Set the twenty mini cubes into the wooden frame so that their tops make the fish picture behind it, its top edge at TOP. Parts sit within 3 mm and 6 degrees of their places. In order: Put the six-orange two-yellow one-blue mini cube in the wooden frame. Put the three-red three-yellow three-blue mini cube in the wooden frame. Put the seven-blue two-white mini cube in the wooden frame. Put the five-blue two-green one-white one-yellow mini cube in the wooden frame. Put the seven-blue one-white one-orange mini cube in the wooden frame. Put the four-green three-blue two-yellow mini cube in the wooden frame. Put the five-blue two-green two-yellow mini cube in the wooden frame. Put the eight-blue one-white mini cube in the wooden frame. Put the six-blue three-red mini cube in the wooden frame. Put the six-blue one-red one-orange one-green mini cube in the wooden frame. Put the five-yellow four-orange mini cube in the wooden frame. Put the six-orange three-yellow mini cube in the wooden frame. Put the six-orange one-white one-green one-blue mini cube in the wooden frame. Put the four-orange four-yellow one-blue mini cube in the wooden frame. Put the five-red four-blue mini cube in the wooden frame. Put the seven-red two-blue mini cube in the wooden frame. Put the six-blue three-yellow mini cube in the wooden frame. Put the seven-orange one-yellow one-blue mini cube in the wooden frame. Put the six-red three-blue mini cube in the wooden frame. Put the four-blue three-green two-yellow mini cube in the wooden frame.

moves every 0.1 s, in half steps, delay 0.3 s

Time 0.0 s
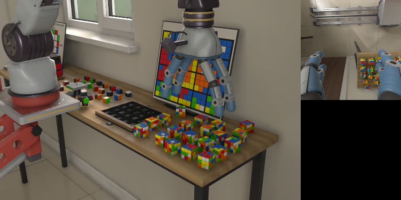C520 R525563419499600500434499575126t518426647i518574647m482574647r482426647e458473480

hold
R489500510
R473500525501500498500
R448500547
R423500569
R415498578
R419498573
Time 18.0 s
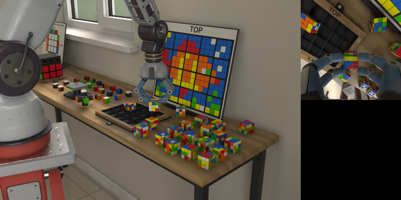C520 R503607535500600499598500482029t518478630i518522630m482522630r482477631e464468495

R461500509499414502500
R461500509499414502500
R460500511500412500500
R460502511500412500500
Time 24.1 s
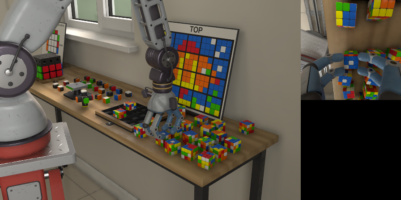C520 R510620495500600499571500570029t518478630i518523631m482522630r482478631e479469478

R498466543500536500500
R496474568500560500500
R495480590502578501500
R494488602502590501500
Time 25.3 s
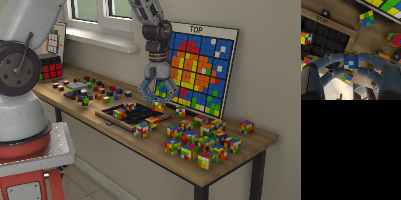C520 R507607537500600499587499452029t518478630i518523631m482522630r482478631e466470496

hold
hold
hold
R500508500500498500500
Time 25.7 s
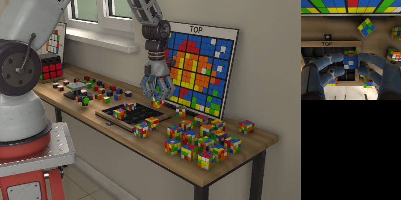C520 R506609547500600499567500426029t518478630i518523631m482522630r482478631e466473502

R500516500500496500500
R500530500
R500538500
R500540500
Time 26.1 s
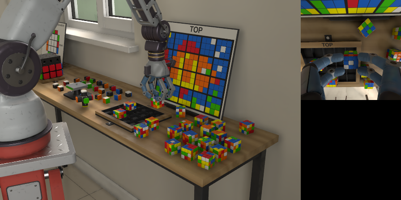C520 R506610547500600500567500426029t518478630i518523631m482522630r482478631e466473502

R500532500t500503499i500494498m500495498r500506498
R500522500t500501499i500498499m500498499r500502499
R500510500t500499500i500501500m500501500r500499500
hold
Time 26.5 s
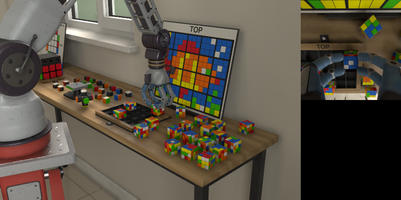C520 R506617547500600500568500427029t518478630i518523631m482522630r482478631e468478505

Rt500499500i500502500m500502500r500499500
Rt500498500i500502500m500502500r500497500
Rt500498500i500502500m500502500
hold
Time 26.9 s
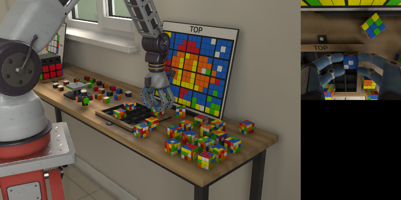C520 R506619547500600500568500427030t518477630i518523631m482523630r482477631e469479506

R500490500
R502478496
R514472482
R532476464
R550482441499502502500
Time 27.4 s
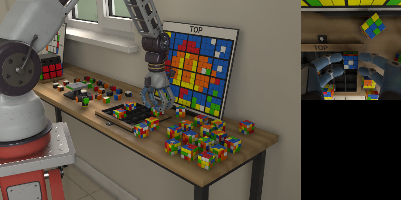C520 R506619547500600500568500427034t518475630i518525631m482525630r482475631e469479506

R565488424
R576492414498504499500
R578496410
R579498408500502500500
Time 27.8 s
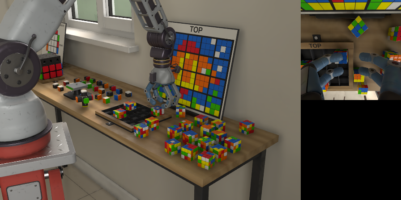C520 R510614542500600500568500427034t518475630i518525631m482525630r482474631e471475499

R579500406500502500500
R581500407498504499500
R581502407
R581506407
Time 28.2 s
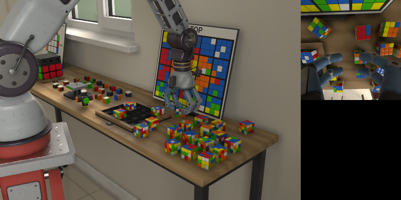C520 R529612521499600500566500425034t518475630i518525631m482525630r482474631e480475488

R579508408500502500500
R571508416500504500500
R562508425
R547508444499502497500
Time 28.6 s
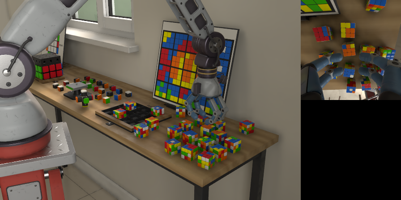C520 R546613501499600500565500424034t518475630i518525631m482525630r482474631e490478477

R532506462
R517504481
hold
hold
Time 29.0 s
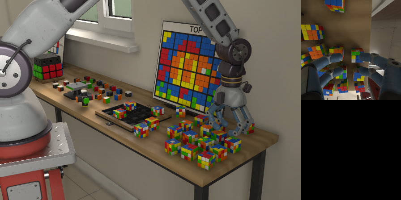C520 R559615485499600500563501422034t518475630i518525631m482525630r482474631e497483468

hold
hold
R500516500
R503530499
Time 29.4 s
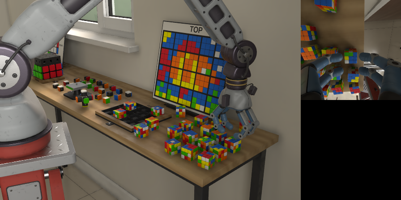C520 R562615483500600500563500422034t518475630i518525631m482525630r482474631e498484467

R503530499
R500518500t500503501i500498500m500499501r500502500
R500508500t500505501i500495500m500495501r500505500
R500504500t500505500i500495500m500495500r500505500
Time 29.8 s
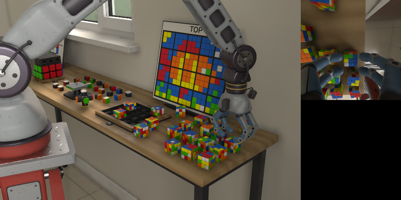C520 R562619483500600500563500422034t518475630i518525631m482525630r482474631e500486467

R500502500t500500499i500499499m500499499r500501499
Rt500502498i500496498m500497498r500503498
R500490500t500504498i500492497m500494497r500506497
R500476500t500505498i500492497m500492497r500508497
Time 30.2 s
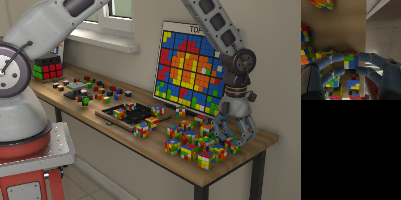C520 R562621483500600500563500422029t518478631i518523631m482522631r482478631e501487467

R500460500i500492496
R497452503
R479456513499490502500
R460464526499478502500
R435476541500464500500
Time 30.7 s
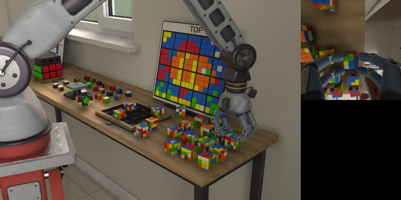C520 R562616483500600500563500422029t518478631i518523631m482522630r482478630e499484467

R415484554500452500500
R402490561500446500500
R399494564500444500500
R396496565499442502500
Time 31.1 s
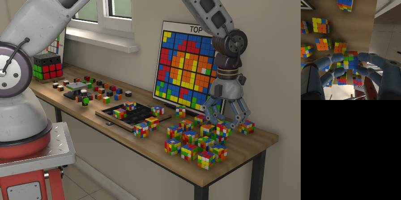C520 R554608488500600500574500433029t518478631i518523631m482522630r482478630e491477469

R395498567499442502500
R396498565499442502500
R394500564501442503500
R396500565502442501500
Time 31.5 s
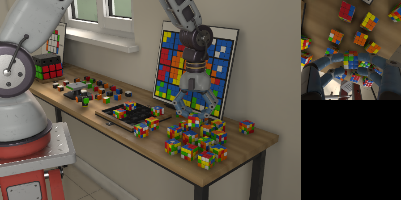C520 R532607502500600499595499469029t518478631i518523631m482522630r482478630e480469476

R396502565502442501500
R395504567499442502500
R396506565499444502500
R405506560502448501500
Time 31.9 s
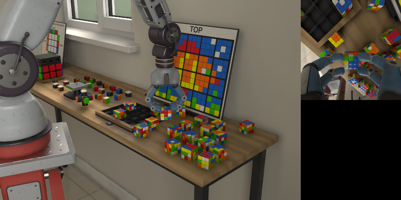C520 R512607514500600499600500506029t518478631i518523631m482522630r482478630e468464484

R415504552502454501500
R436504539501464503500
R457504527499476502500
R478502514500488500500
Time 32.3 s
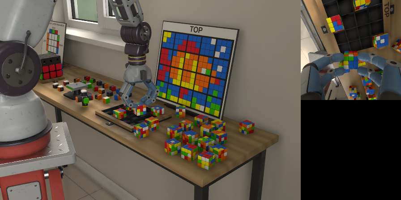C520 R488608529501600499586500551029t518478631i518523631m482522630r482478630e457463493

R493500506502496501500
hold
hold
R500508500500498500500
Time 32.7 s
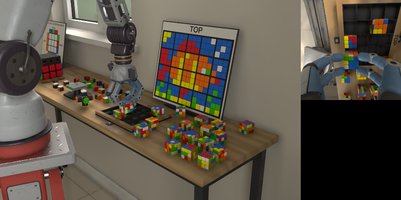C520 R478608535501600499575500567029t518478631i518523631m482522630r482478630e451463497

R498518499
R498530499500498500500
R500538500
R500538500
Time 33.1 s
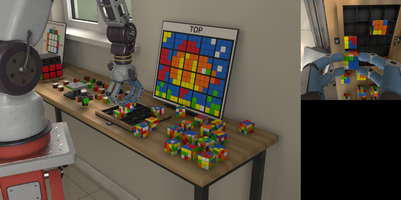C520 R478608535500600500574500567029t518478631i518523631m482522630r482478630e452463497

R500532500t500504498i500494497m500495498r500506497
R500520500t500501499i500498499m500498499r500502499
R500512500t500499500i500501500m500501500r500499500
hold
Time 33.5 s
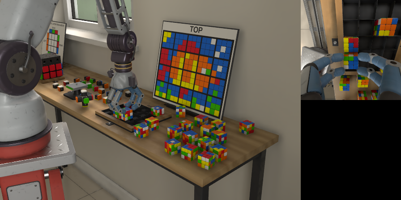C520 R477616535500600500573500568029t518478631i518523631m482522630r482478630e455468502

Rt500499500r500498500
Rt500497500i500502500m500503500r500497500
Rr500498500
R500498500
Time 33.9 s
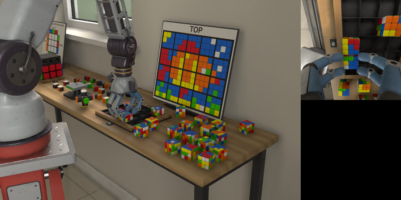C520 R477619535500600500573500568030t518477631i518523630m482522630r482477630e456470504

R500488500i500501500
R503478497
R513474482
R525476463500504500500
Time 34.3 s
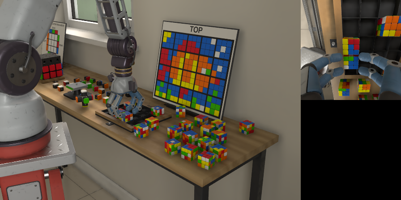C520 R477619535500600500573500568034t518475631i518525631m482525630r482475630e456469504

R541480442500506500500
R555488426498506499500
R562494416498506499500
R564496410500508500500
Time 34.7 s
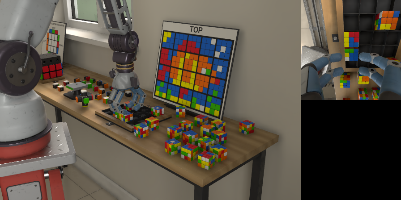C520 R480614531500600500574500567035t518474631i518525631m482525630r482475630e456466499

R566498407500508500500
R566502407498508499500
R565506409498508499500
R564508410498508499500
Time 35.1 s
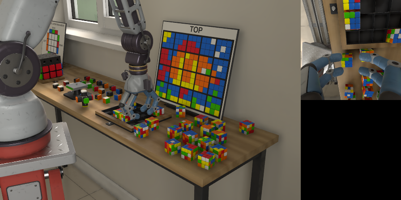C520 R493612514500600500577500564035t518474631i518525631m482525630r482475630e463463488

R562508416498508499500
R553510425498506499500
R539510443498504499500
R527506464498504499500
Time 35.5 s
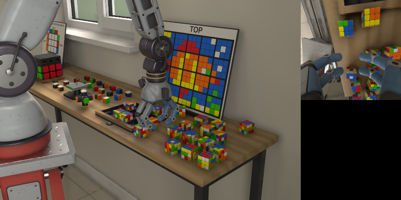C520 R507613495500600500581500559035t518474631i518525631m482525630r482475630e473464476

R514504482
hold
hold
hold
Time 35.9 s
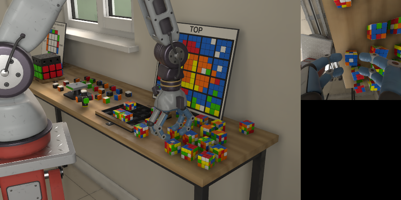C520 R516615482500600499583501556035t518474631i518525631m482525630r482475630e479466469

R500514500
R500528500
R500528500
R500518500t500502500i500498500m500498500r500502500
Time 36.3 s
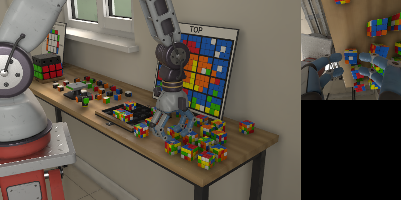C520 R516615481500600499583501555035t518474631i518525631m482525630r482475630e480466468

R500510500t500506500i500495500m500495500r500505500
R500504500t500505500
Ri500496500m500496500r500504500
R500500500t500500499i500497499m500498499r500502499
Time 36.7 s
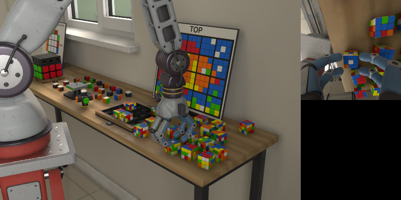C520 R516620481500600499583501555035t518475631i518525631m482525630r482475630e483470470

R500490500t500502498i500494497m500494497r500506497
R500478500t500504497i500491496m500492496r500508496
R500462500
R498452504500502500500
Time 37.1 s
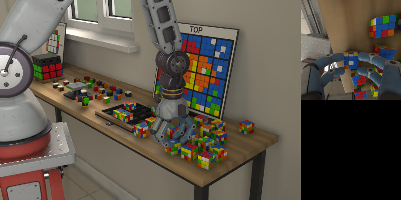C520 R516621481500600499583501555029t518478631i518523631m482522631r482478631e484470470

R492454523500516500500
R485464548500534500500
R478474578502552501500
R472480601502568501500
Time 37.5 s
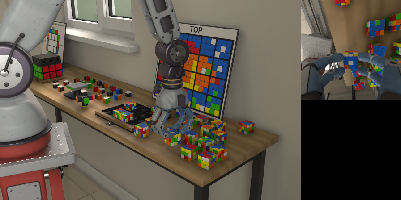C520 R516613482500600499584501555029t518478630i518522631m482522631r482478631e478465468

R467490617500578500500
R463496622500584500500
R464500624502586501500
R465502622503584499500
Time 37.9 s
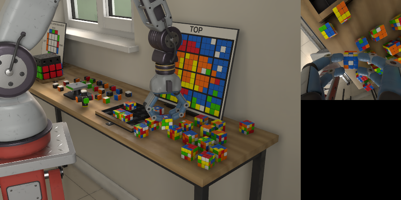C520 R511607500500600499599500514029t518478630i518522631m482522631r482478631e471462475

R466506614502578501500
R470508601502570501500
R477508575502554501500
R486506551502536501500
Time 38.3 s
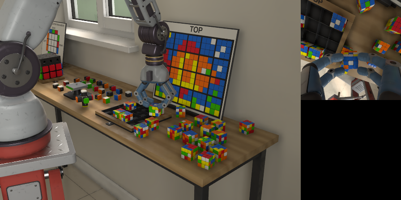C520 R503607526500600499589499455029t518478630i518522631m482522631r482478631e465465489

R493502525502520501500
hold
hold
hold
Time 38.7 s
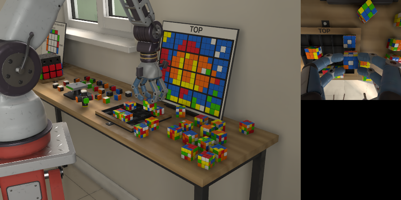C520 R499609541499600499568500426029t518478630i518522631m482522631r482478631e463469498

R500508500500498500500
R500518500
R500530500500498500500
R500538500
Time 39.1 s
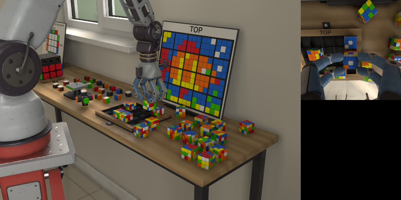C520 R499608541499600499567500425029t518478630i518522631m482522631r482478631e462469499

R500538500
R500532500t500503499i500494498m500494498r500507497
R500522500t500501499i500498499m500498499r500502499
R500512500t500499500i500501500m500501500r500499500
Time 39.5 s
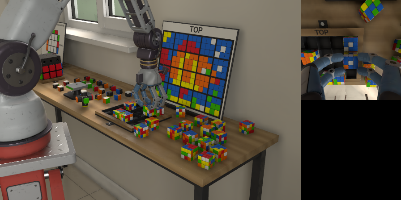C520 R499615541499600499568500426029t518478630i518522631m482522631r482478631e465473501

hold
Rt500499500i500502500m500502500r500499500
Rt500498500r500498500
Rt500498500i500502500m500503500r500497500
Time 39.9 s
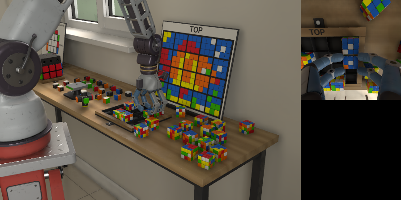C520 R499619541499600499568500426029t518477630i518523631m482522630r482477631e467476504

R500498500m500502500r500498500
R500488500
R502478496
R514474482
R528476462500502500500
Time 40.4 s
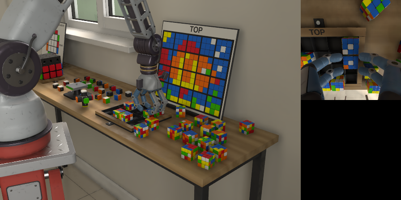C520 R499619541499600499568500426034t518475630i518525631m482525631r482475631e467476504

R546480437500504500500
R559488421500504500500
R569494410500504500500
R571496405498504499500
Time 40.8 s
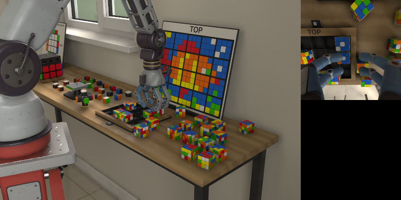C520 R503614535500600500567500426034t518475630i518525631m482525631r482475631e467472499

R573498401498504499500
R573502401498504499500
R573506401498506499500
R571508405
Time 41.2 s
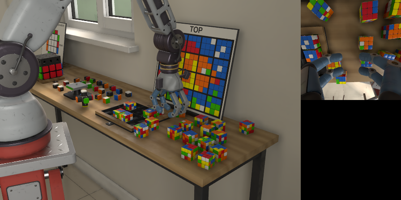C520 R516612519499600500565500424034t518475630i518525631m482525631r482475631e474470488

R568508412500504500500
R559510421500504500500
R544510441
R529508460499502497500
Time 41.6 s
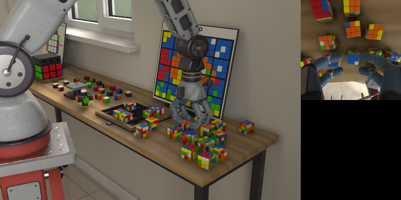C520 R531613498499600500562500422034t518475630i518525631m482525631r482475631e483472476

R515502481
R505500494
hold
hold
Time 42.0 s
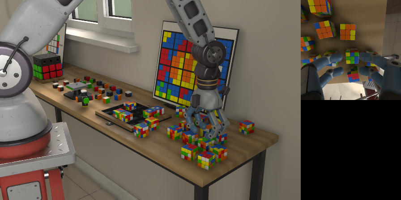C520 R541615484500600500560500420034t518475630i518525631m482525631r482475631e490475468

R500516500
R500530500
R500528500
R500516500t500503500i500498500m500498500r500502500
R500510500t500506500i500495500m500495500r500505500
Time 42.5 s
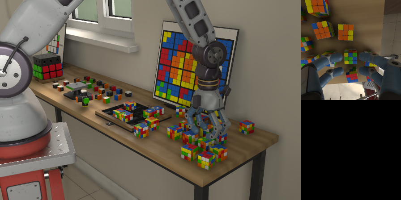C520 R542616484500600500560500420034t518475630i518525631m482525631r482475631e490475468

Ri500495500m500495500r500505500
R500502500t500499500i500498499m500498499r500502499
R500500500t500502498i500495497m500496498r500504498
R500490500t500504497i500492495m500493496r500507496
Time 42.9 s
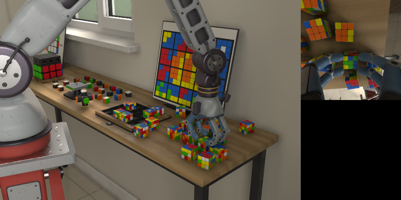C520 R542621484500600500560500420030t518478630i518523631m482523631r482476631e493478469

R500476500i500492496r500508496
R500462500
R497452503499498502500i500492497
R480454515499486502500
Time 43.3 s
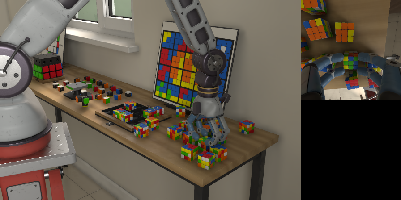C520 R542620484500600500560500420029t518478630i518523630m482522630r482477631e492478469

R463464529500470500500m500493497
R439476547500450500500
R422482561500434500500
R408488573500424500500
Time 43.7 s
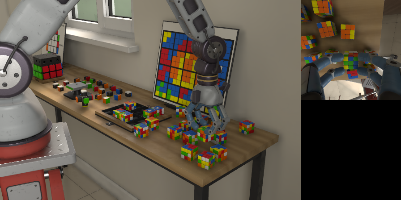C520 R540611485499600499564500423029t518478630i518523630m482522630r482477631e487472468

R403494575500420500500
R403498575499420502500
R403500575499420502500
R403502575501420503500
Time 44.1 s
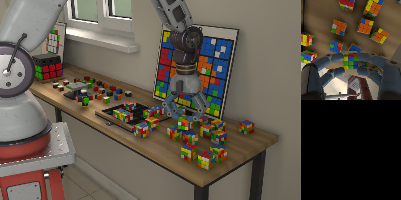C520 R524607497500600499591500459029t518478630i518523630m482522630r482477631e476466474

R403504575502420501500
R410506569502426501500
R422508561500436500500
R442508546499452502500
